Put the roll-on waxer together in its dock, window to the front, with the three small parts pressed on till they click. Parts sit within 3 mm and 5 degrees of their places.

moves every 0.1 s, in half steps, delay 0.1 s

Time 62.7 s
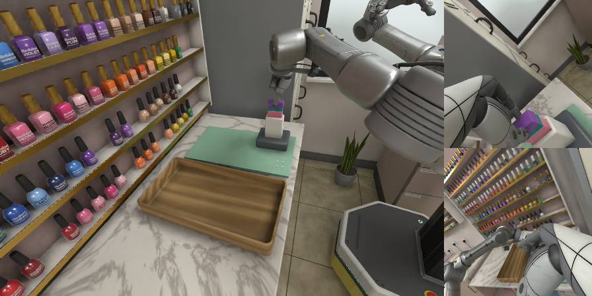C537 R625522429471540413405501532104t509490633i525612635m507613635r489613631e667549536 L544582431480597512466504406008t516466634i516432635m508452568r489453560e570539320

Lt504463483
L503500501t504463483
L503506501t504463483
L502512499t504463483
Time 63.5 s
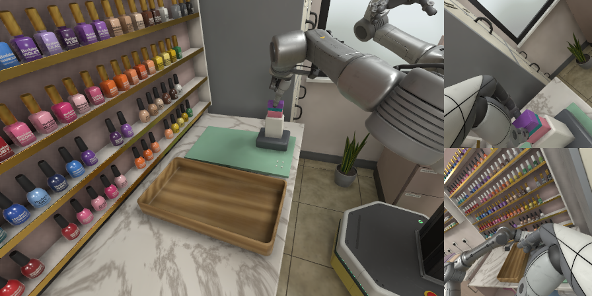C537 R626522429471540413405501532104t509490633i525612635m507613635r489613631e667550536 L544583431480597512466504406008t516466634i516432635m508452568r489453560e569539320

Lt504463483
Lt504463483
Lt504463483
Lt504462483
Lt503471489i505529488
L500516500t501490497i502510497
L502504499t500501500i499500500e502494504
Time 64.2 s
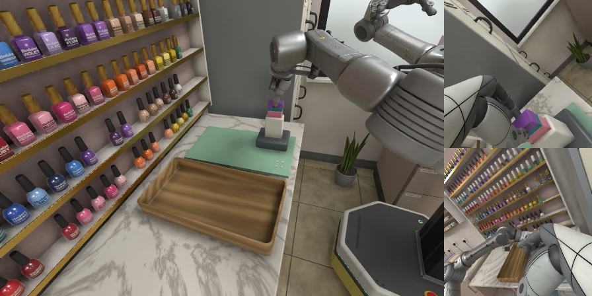C537 R625522429471540413405501532104t509490633i525612635m507613635r489613631e667550536 L544584431480597512466504406008t516466634i518432635m508452568r489453560e569539320

L502502499499500498500i499500500
L502498499t500496500i500503499m499501512r500503511
L505486497t501484496i502514496m499501510r500503509
L509472496t502484496i502515496m500500502r500501503
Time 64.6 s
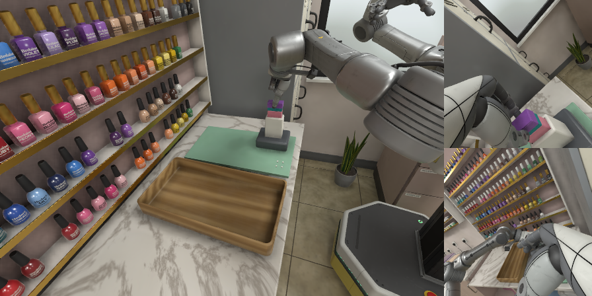C537 R625522429471540413405501532104t509490633i525612635m507613635r489613631e667550536 L543584431481597511466504406011t515469634i517430635m507452571r489455563e570539320

L525452483503500501500t500496499i500505499m500500497r500499495
L543438470504500503500t500502500i500499500m501499493r500497493
L556438460505500506500t500503500i500498500r500498495
L562446454505500506500m500499497
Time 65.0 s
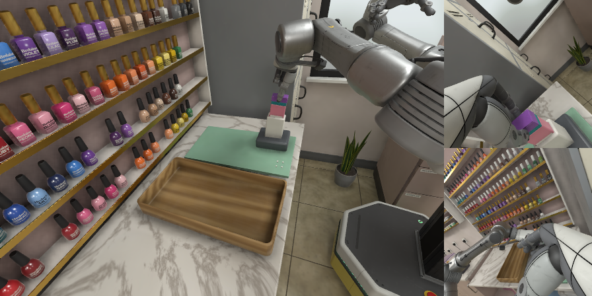C537 R625522429471540413405501532104t509490633i525612635m507613635r489613631e667549536 L550573427479597513466505406011t515469634i516430636m507452571r489454562e575535313

L563454452507500505500t500503500i500497500m500501501r500501502e539488443
L563460452507502505500t499506500i500494500m499502504r500502505e541492443
L561466455506502504500t499509500i500491500m499501504r500503507e538498449
L554474461504500503500t498511500i499489500m499500507r500501506
